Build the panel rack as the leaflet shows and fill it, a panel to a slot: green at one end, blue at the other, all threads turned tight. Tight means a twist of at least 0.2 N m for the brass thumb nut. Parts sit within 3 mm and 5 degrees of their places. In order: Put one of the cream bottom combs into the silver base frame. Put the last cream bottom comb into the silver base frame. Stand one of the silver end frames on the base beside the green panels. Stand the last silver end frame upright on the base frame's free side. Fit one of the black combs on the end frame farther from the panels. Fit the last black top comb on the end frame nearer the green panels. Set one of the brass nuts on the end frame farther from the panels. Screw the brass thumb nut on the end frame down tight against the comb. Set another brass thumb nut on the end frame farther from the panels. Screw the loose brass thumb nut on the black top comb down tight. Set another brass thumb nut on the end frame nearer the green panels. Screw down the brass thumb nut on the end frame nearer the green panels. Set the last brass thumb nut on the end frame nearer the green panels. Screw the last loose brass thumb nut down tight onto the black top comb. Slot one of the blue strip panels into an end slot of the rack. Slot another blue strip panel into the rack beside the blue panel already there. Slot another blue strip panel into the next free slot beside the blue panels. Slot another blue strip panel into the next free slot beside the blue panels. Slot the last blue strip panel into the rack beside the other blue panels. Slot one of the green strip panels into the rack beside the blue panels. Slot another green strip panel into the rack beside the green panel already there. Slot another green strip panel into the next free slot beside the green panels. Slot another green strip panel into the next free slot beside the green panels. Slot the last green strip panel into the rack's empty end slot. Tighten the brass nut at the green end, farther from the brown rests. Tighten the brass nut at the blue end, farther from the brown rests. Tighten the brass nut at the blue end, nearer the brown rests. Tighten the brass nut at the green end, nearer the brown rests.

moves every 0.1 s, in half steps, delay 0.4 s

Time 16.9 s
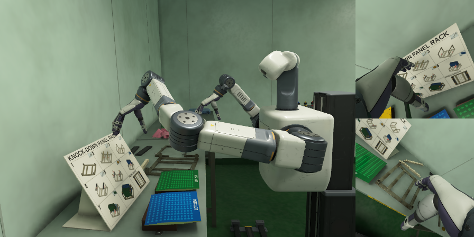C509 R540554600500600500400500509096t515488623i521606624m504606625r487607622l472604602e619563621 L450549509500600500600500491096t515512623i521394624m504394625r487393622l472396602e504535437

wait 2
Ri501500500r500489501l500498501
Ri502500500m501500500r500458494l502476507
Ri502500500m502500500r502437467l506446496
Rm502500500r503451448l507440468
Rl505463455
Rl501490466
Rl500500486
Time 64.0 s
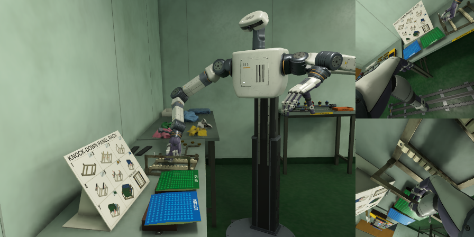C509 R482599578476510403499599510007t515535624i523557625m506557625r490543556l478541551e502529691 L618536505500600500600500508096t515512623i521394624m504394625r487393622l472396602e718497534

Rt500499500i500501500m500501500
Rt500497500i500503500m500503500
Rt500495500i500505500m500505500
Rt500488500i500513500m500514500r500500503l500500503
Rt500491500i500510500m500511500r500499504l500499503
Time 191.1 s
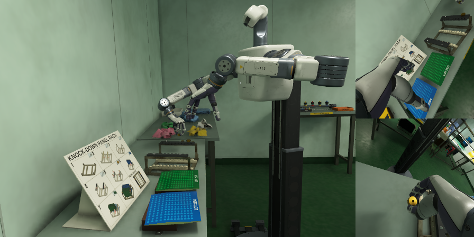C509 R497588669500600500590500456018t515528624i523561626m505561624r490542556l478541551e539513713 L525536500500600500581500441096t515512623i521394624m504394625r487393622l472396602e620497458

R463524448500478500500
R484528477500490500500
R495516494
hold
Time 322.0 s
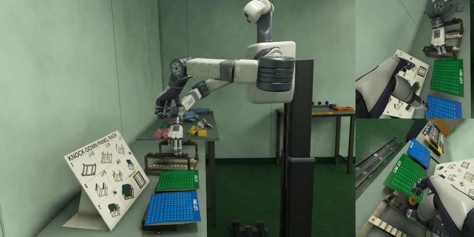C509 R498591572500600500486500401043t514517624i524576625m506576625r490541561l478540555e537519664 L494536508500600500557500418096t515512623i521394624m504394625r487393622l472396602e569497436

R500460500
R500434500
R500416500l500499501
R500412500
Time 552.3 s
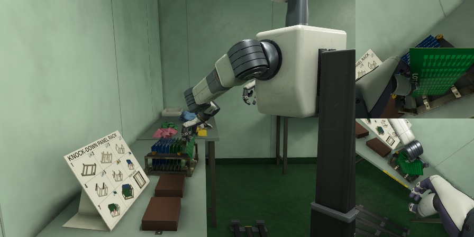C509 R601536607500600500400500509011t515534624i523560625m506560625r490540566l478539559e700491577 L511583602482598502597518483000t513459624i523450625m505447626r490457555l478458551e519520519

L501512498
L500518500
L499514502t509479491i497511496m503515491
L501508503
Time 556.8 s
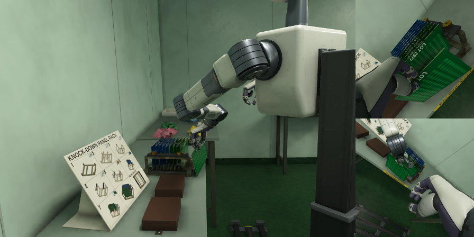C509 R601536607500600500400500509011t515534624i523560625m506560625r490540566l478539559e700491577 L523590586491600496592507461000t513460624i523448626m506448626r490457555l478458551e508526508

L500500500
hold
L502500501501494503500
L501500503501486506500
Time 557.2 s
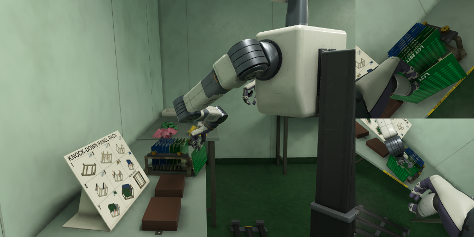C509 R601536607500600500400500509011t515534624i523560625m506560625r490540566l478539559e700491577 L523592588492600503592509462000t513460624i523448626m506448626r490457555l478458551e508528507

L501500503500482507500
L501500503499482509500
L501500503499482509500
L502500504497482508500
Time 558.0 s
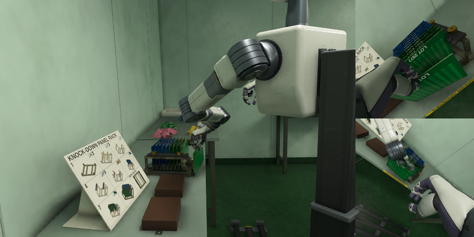C509 R601536607500600500400500509011t515534624i523560625m506560625r490540566l478539559e700491577 L523592589486599502596514475000t513460624i523449625m506448626r490457555l478458551e514529511

L501512503
hold
L500500500
hold
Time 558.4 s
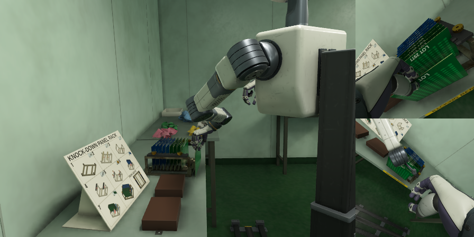C509 R601536607500600500400500509011t515534624i523560625m506560625r490540566l478539559e700491577 L523593590481598496597519483000t513460624i523449625m506448626r490457555l478458551e522529515

hold
Lt502494498i499503499m500503499
Lt501500500i500501500m500501500
Lt500502500i500498500m500498500
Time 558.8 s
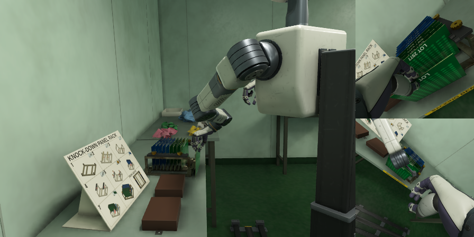C509 R601536607500600500400500509011t515534624i523560625m506560625r490540566l478539559e700491577 L523594590480598493597519483000t514460624i523448626m506448626r490457555l478458551e524529516

Lt500504500i500495500m500496500
Lt500504500i500494500m500495500
Lt500502500i500495500m500495500r500501501l500500501
Lt501500500r500502504l500501504
Ll500501503
Lm500500499r500502506l501502505
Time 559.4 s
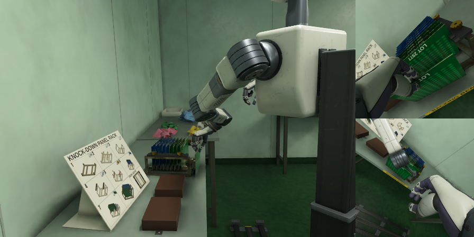C509 R601536607500600500400500509011t515534624i523560625m506560625r490540566l478539559e700491577 L523594590480598494597519483002t514463624i523446626m506446626r490457555l478458551e524529516

Lt501500500l500500503
L499498502r500500504l500500503
L498492503r500500502e497490505
L498488506r500500502l501500502
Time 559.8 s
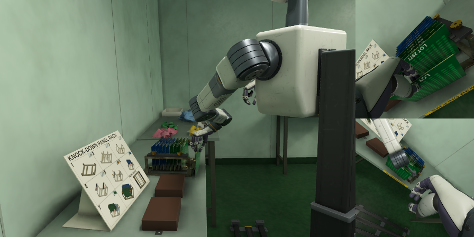C509 R601536607500600500400500509011t515534624i523560625m506560625r490540566l478539559e700491577 L523594590480598494597519483008t514465624i523442626m506441626r490458559l478459554e524529516

L498486506r500500502
L499488504r500500502
Ll500501501
hold
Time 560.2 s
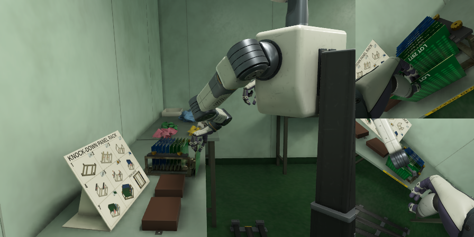C509 R601536607500600500400500509011t515534624i523560625m506560625r490540566l478539559e700491577 L523594590480598494597519483008t515465624i523441626m506441625r490459564l478460557e524528516

hold
L499500497511500498500t500495500i501506500m500504500
L501502496519500496500
L501502496517500497500t500495500i500507499m500504500
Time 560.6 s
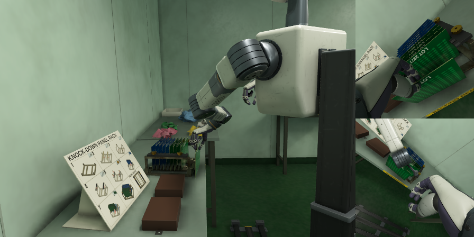C509 R601536607500600500400500509011t515534624i523560625m506560625r490540566l478539559e700491577 L523592591480598494597519483008t515465624i523441626m506441625r490460566l479460559e524526517

Lt500495500m500505500
Lt500498499i499502499m499500500
L500498500t501490496i498505498m499502498r500500499l501500499
L502480501t502483493i498508497m499506496r500500497l501500497
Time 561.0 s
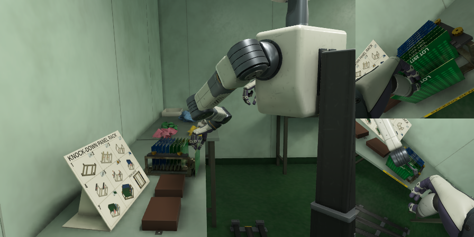C509 R601536607500600500400500509011t515534624i523560625m506560625r490540566l478539559e700491577 L523592591481598500597519484001t515461624i524445626m506444625r490460566l478461559e521528515

L502456501t503478491i497511496m500509495
L503432507499502497500t503480491m500510495r500500497l501500497
L503414514499502494500r500500497e478458511
L504398522498504492500i498511495r500500497l500500498e478444519
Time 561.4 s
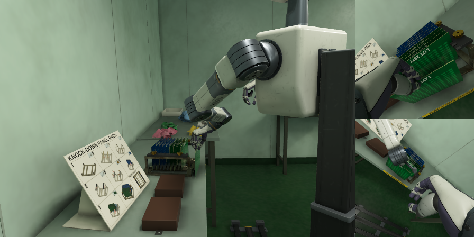C509 R601536607500600500400500509011t515534624i523560625m506560625r490540566l478539559e700491577 L523592591482598503597519485000t515460624i524447625m506446625r490460566l479461559e519528514

L502392528498504489500t503481492r500500497l500500498e477424523
L490398532498506489500e478420521
L476412532497504491500i497510496r500499497l500499498e482422516
L465436527497504493500e484442509
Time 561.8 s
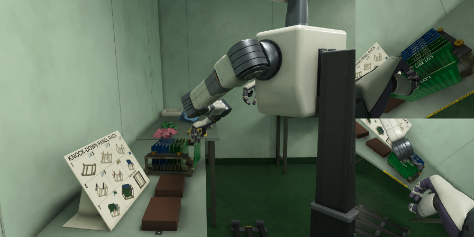C509 R601536607500600500400500509011t515534624i523560625m506560625r490540566l478539559e700491577 L524580592484599503597517484000t515458624i523448626m507446625r490460562l479461556e516523515

L465456522499504494500e488462504
L477476513r499499498l500499499
hold
hold
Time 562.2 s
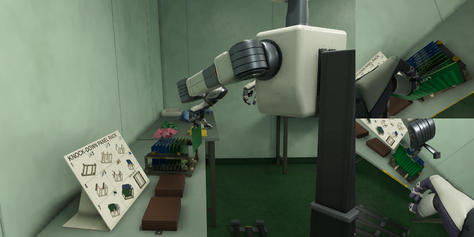C509 R601536607500600500400500509011t515534624i523560625m506560625r490540566l478539559e700491577 L522560598491600502598510481000t515459624i524448625m507446624r491460559l479460553e512508519

Lr500498499l500499499
hold
L490506500502496501500
L472518505505490506500
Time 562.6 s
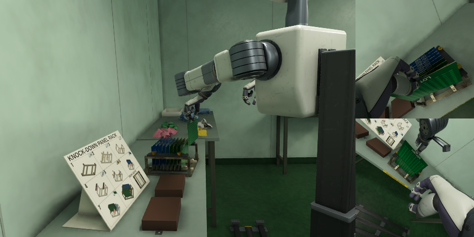C509 R601536607500600500400500509011t515534624i523560625m506560625r490540566l478539559e700491577 L517554601493600502598507479000t515459624i523448626m507446624r490458557l478459552e510503519

L464530510503488509500
L472536512499490509500
L486528510495494507500
L494514505
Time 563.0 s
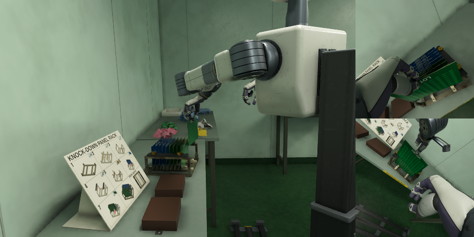C509 R601536607500600500400500509011t515534624i523560625m506560625r490540566l478539559e700491577 L517554601493600502598507480000t515459624i523448626m507446624r490457556l478458551e510503519

hold
hold
hold
L500504500
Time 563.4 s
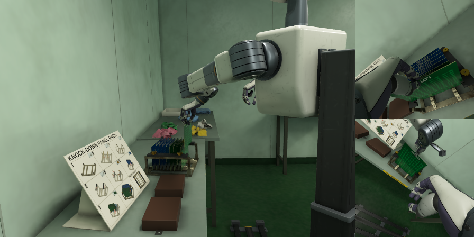C509 R601536607500600500400500509011t515534624i523560625m506560625r490540566l478539559e700491577 L511560603487599501598513486000t515459624i523448626m507446624r490457556l478458551e514506521

L502508501
L502512501
L500514500
L500510500
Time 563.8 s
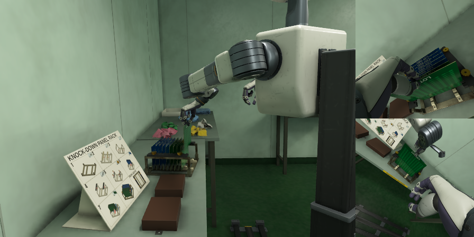C509 R601536607500600500400500509011t515534624i523560625m506560625r490540566l478539559e700491577 L511561603487599501598513487000t515459624i523448626m507446624r490457556l478458551e515506521

L501506503
L500504500504500501500
L502506494506500499500
L501506491506500499500
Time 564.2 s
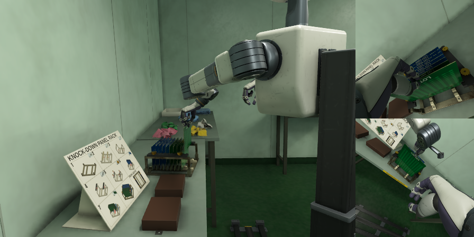C509 R601536607500600500400500509011t515534624i523560625m506560625r490540566l478539559e700491577 L511563604487599501598513487000t515459624i523448626m507446624r490457556l478458551e515507521

L500506493506500499500
L501504496
hold
hold
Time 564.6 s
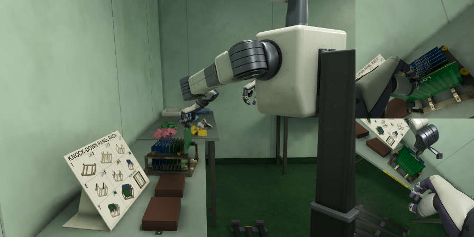C509 R601536607500600500400500509011t515534624i523560625m506560625r490540566l478539559e700491577 L511564603487599503598514487000t515459624i523448626m507446624r490457556l478458551e515508521

L503522499
L503546499498500499500
L501568498
L500572500e525528502
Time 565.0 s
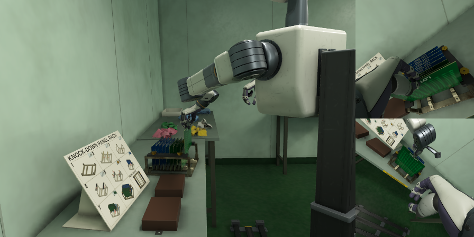C509 R601536607500600500400500509011t515534624i523560625m506560625r490540566l478539559e700491577 L511565602487599505598513487000t515459624i523448626m507446624r490457556l478458551e513509519

L500566500e524524504
L502550501
L503536499
L501528498
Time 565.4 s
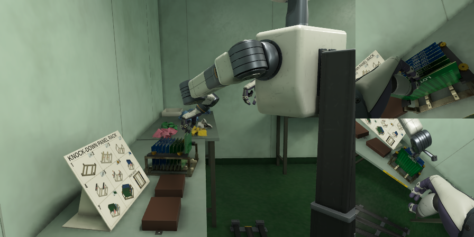C509 R601536607500600500400500509011t515534624i523560625m506560625r490540566l478539559e700491577 L511573602488599504598513487000t515459624i523448626m507446624r490457556l478458551e515513519

L499516497
L500506500
hold
hold
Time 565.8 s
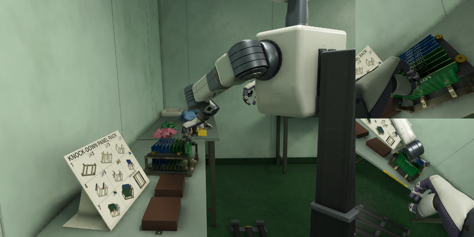C509 R601536607500600500400500509011t515534624i523560625m506560625r490540566l478539559e700491577 L512584603488599504598513487000t515459624i523448626m507446624r490457556l478458551e520518520

hold
Lt501486495i499507497m499506497
Lt500496499i500502499m500502499
Lt500501500i500499500m500499500
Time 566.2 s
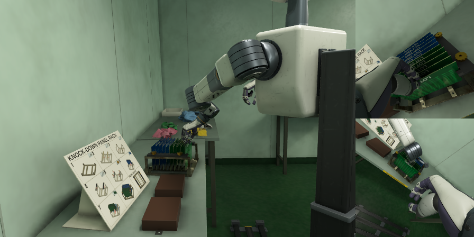C509 R601536607500600500400500509011t515534624i523560625m506560625r490540566l478539559e700491577 L511586602487599505598513487000t515459624i523448626m507446624r490457556l478458551e520519520

Lt500503500i500497500m500496500
Lt500505500i500494500m500495500
L500502500t500506500i500493500m500494501r500501502l500501501
Lt500504500m500494501r500502506l501502505
Li500498500m500494501r500502504l500502504
L497496501m499494502r500501506l501502505
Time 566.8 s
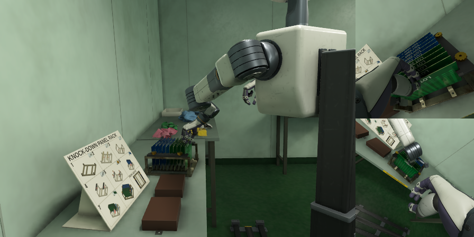C509 R601536607500600500400500509011t515534624i523560625m506560625r490540566l478539559e700491577 L511586602488599505598513487001t515461624i524445626m507444624r490457556l478458551e520519520

L500474500m499494502r500501505l501501504
L499448497500504500500m500494502l501500504
L496422485498520499500m500501500r500500502l500500502
L488412468498538496500m501504500r500500501e392454453
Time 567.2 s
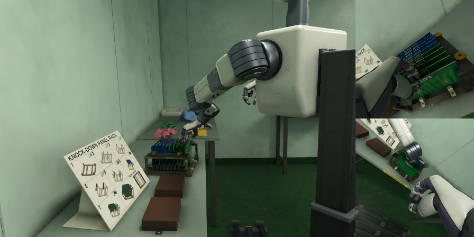C509 R601536607500600500400500509011t515534624i523560625m506560625r490540566l478539559e700491577 L512586602488599505598513487011t515466624i524440626m506441624r490459561l478460555e520519520

L474422439498550496500e368454424
L460440412498556496500e362458396
L455452396496560495500e368462374
L454454394496560495500e385456363
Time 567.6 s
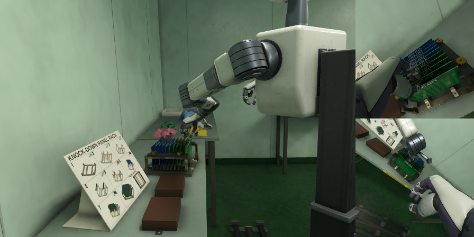C509 R601536607500600500400500509011t515534624i523560625m506560625r490540566l478539559e700491577 L511575601488599505597513478013t515466624i524440626m506437626r490460565l479461559e514515518

L455454392495560497500
L457454393495560497500
L455454392495560497500
L452454392495560497500
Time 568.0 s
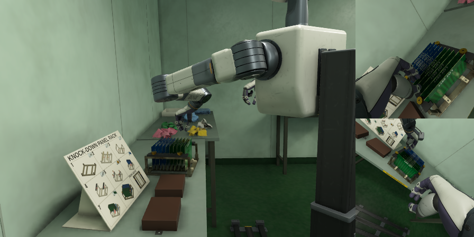C509 R600536607500600500400500509011t515534624i523560625m506560625r490540566l478539559e700491576 L504563584493599507582510443011t515466624i524440626m507440626r490460566l478461559e487506499

L454454394494560498500
L454454394494560498500
L454454394494560498500e502456356
L455454396496558499500
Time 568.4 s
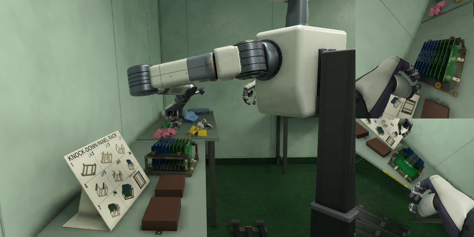C509 R601536607500600500400500509011t515534624i523560625m506560625r490540566l478539559e700491576 L496554562497600506552507415011t515466624i524440626m507440626r490460566l478461559e471498469

L455454399496558499500
L457458403496556499500
L464464422497546498500
L473474443498534499500
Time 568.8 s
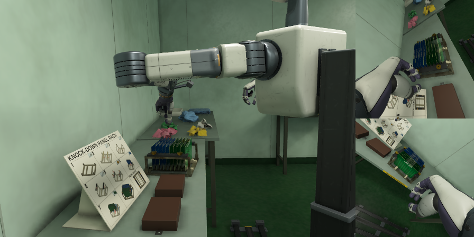C509 R601536607500600500400500509011t515534624i523560625m506560625r490540566l478539559e700491576 L487544541500600503514503401011t515466624i524440626m507440626r490460566l478461559e468490439

L484486470498518499500
hold
hold
hold
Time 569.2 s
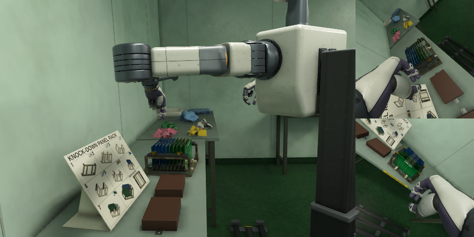C509 R601536607500600500400500509011t515534624i523560625m506560625r490540566l478539559e700491576 L479537523500600501480501402011t515466624i524440626m507440626r490460566l478461559e472486419

hold
B501499503
B505496512
B511491524
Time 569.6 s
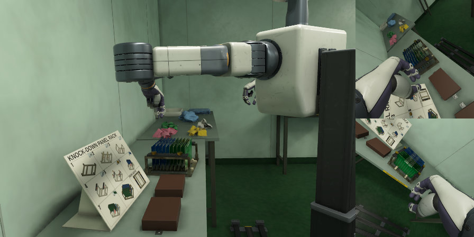C509 R601536607500600500400500509011t515534624i523560625m506560625r490540566l478539559e700491576 L478535521500600500475500403011t515466624i524440626m507440626r490460566l478461559e473486416

B517485536
B522479547
B525474556
B527471563
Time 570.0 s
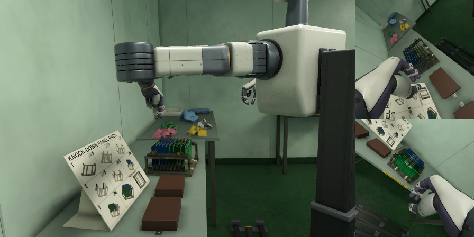C509 R597535608500600500400500506011t515534624i523560625m506560625r490540566l478539559e699491579 L477535518500600500477500403011t515466624i524440626m507440626r490460566l478461559e474486415

B529467570
B528463573
B527461574
B525459575
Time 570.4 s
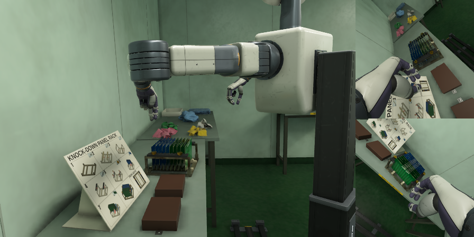C509 R577536619500600500400500491011t515534624i523560625m506560625r490540566l478539559e684491603 L472535512500600500492500400011t515466624i524440626m507440626r490460566l478461559e484486410

B521459572
B518462567
B514466560
B509470551
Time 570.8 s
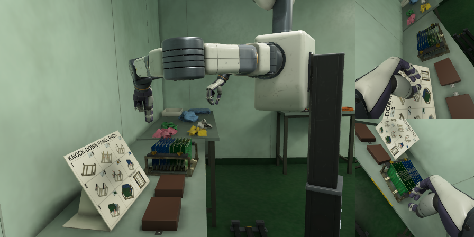C509 R549536629500600500405500469011t515534624i523560625m506560625r490540566l478539559e656491636 L470535501500600500515500401011t515466624i524440626m507440626r490460566l478461559e504486404

B506476541
B505483529
L501500498 B502490517
hold
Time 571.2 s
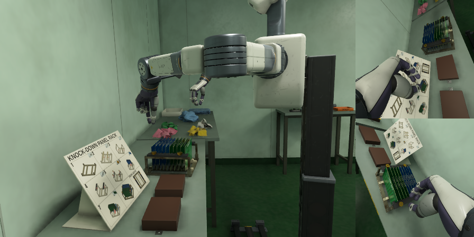C509 R527536632500600500413500451011t515534624i523560625m506560625r490540566l478539559e629491661 L475535492500600500534500406011t515466624i524440626m507440626r490460566l478461559e528486402

hold
R494530501498516499500t500497500i501503500m500503500 B501500500
R487564508494536498500t500490500i501510500m500510500
R480602518491554496500
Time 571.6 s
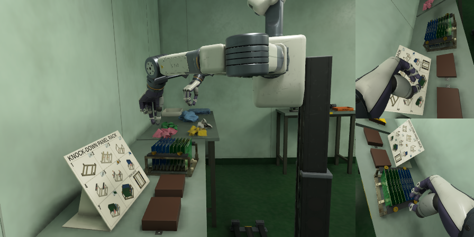C509 R519536632500600500417500444011t515534624i523560625m506560625r490540566l478539559e616491670 L479535488500600500542500409011t515466624i524440626m507440626r490460566l478461559e541486403

R478620521488564497500i500506500
R479626520487564498500
R480624515487560501500
R486614510492548502500
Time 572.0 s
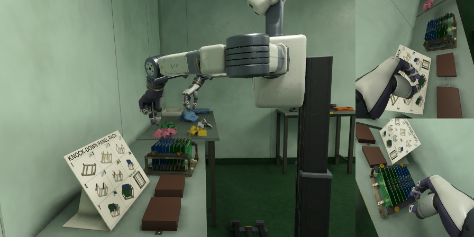C509 R517544632501600497409500458023t515528624i524566625m506566625r490540566l478539559e616492670 L479536487500600500542500409011t515466624i524440626m507440626r490460566l478461559e541486403

R490604508494534501500
R494590505497520501500
R498570503 L502500501
R502540501
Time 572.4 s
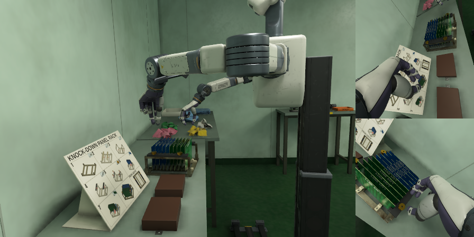C509 R513569636500599488400499498031t514524624i524569625m506570625r490540566l478539559e614499670 L479535487500600500542500409011t515466624i524440626m507440626r490460566l478461559e541486403

R502516501502500501500
hold
R498498499
hold
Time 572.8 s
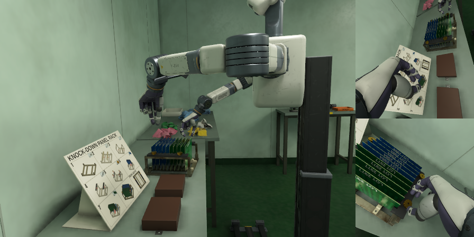C509 R512585637498599486401499511031t514524624i524570625m506570625r490540566l478539559e610506668 L479535487500600500542500409011t515466624i524440626m507440626r490460566l478461559e541486403

R500504500
R503516499500502500500e497500501
R504524498
R502526497
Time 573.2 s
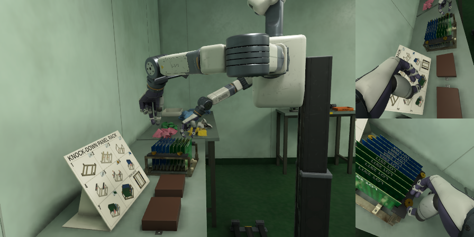C509 R512586637498599487401499511031t514524624i524570625m506570625r490540566l478539559e610507668 L479535487500600500542500409011t515466624i524440626m507440626r490460566l478461559e541486403

R499522497
hold
hold
hold
